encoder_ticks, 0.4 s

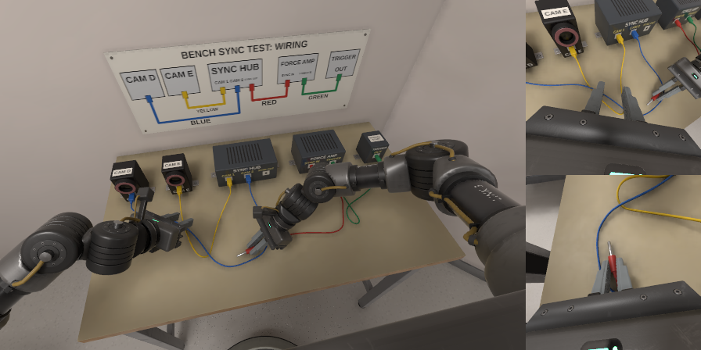R joints 61 28 -103 90 -34 5 -139, 427 -48 17, -15 64 -76, 98 22 0, 12. L joints 31 36 -48 126 -57 -55 -90, 480 123 148, 58 -41 -71, -58 -82 0, 32. Torso joints 815. Base. Camera 125 -15 725, 62 -13 -78, -20 -98 0
2743,2369,877,3073,1657,2108,462,12,2399,2462,1502,3478,1399,1419,1021,32,815,0,0,2048

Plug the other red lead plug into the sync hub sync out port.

2768,2427,923,3188,1649,2022,587,0,2400,2462,1501,3478,1398,1419,1021,32,815,0,0,2048
